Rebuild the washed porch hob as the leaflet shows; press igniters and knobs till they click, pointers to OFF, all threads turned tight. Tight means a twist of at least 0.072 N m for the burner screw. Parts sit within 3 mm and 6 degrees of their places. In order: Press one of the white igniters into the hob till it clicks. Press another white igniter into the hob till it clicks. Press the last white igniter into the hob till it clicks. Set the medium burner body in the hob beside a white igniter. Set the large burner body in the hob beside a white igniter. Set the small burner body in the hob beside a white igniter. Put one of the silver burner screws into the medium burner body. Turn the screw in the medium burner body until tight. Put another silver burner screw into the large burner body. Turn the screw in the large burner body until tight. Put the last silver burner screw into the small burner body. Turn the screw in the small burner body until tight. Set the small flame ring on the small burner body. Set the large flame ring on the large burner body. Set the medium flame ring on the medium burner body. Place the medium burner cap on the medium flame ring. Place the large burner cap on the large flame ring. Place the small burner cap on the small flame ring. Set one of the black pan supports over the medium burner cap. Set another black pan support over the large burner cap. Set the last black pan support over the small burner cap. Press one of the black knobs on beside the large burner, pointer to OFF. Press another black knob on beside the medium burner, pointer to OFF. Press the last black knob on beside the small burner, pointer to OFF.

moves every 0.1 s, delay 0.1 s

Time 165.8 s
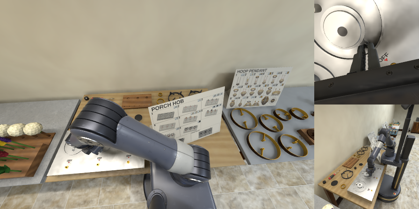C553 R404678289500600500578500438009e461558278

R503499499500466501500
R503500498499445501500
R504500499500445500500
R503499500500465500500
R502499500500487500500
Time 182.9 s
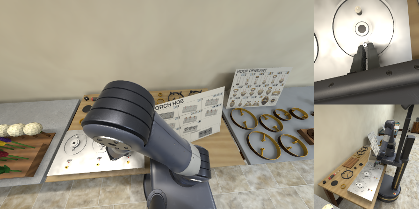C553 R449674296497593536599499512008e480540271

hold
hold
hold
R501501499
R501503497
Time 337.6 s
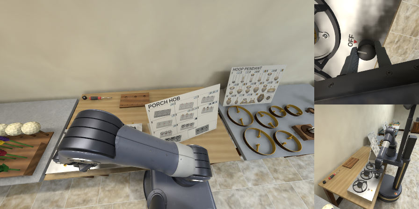C553 R403675271500600500558500419034e461557268

R501508500
R501507500
R501511500
R501514500
R501516500
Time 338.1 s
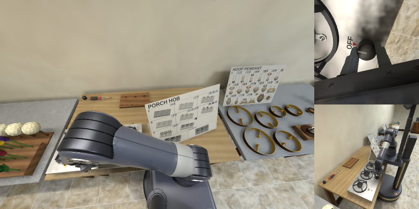C553 R402677271499600500558501419034e460558268

R501518500
hold
hold
hold
R501512500
R501507500
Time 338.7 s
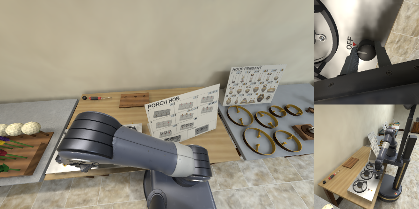C553 R402678272499600500558501419034e460558268

R501502500
R501498500
R501497500
hold
hold
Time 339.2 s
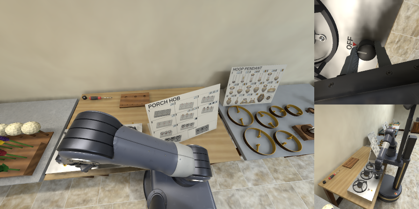C553 R403677271499600500558501419034e461557268

R500497500500500499510
hold
hold
R502499500
R502494500
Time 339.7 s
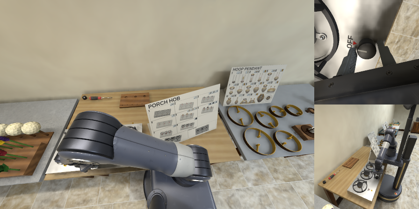C553 R403677271500600500558500419044e461557268

R501484500
R502475504
R504468510500499501500
R509469523501497501507
R516477539502495501500
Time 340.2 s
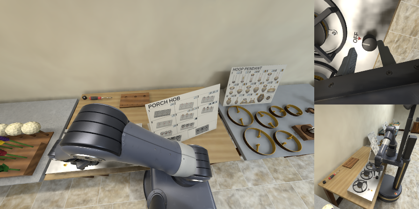C553 R404664276499600501560501420044e468550270

R521486552503494501500
R523493557504493501500
R524497558504493500500
R524500560504493500500
R524502559504492501500
